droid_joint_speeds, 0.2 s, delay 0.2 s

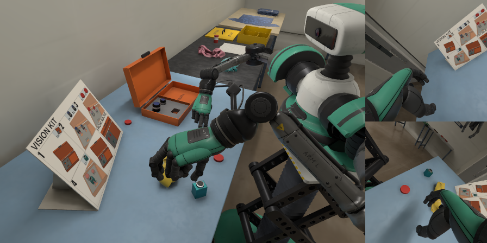R joints 40 80 -47 127 99 -56 -38, 360 -196 947, 0 0 -100, 27 96 0, 58, tips 15 10 124, 24 83 125, 6 83 125, -10 41 66, -21 39 60. L joints 78 73 -46 116 69 -82 38, 500 298 1178, 14 0 -99, -99 0 -14, 56, tips 15 -11 124, 24 -82 125, 6 -83 125, -10 -40 66, -21 -39 60. Torso joints 294. Base. Camera 530 645 1555, -7 -82 -57, -100 5 6

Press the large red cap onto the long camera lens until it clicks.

[0.13, -0.48, -0.20, 0.10, -0.17, -0.35, -0.17, 0.40, 0.000, 0.000, 0.000, 0.000, 0.000, 0.000, 0.000, 0.000, 0.000, 0.000, 0.000, 0.000, 0.000, 0.000, 0.000, -0.01, 0.00, -0.01, 0.01, -0.01, 0.01, 0.01, 0.42, 0.000, 0.000, 0.000, 0.000, 0.000, 0.000, 0.000, 0.000, 0.000, 0.000, 0.000, 0.000, 0.000, 0.000, 0.000, 0.005, 0.000, 0.000, 0.00]
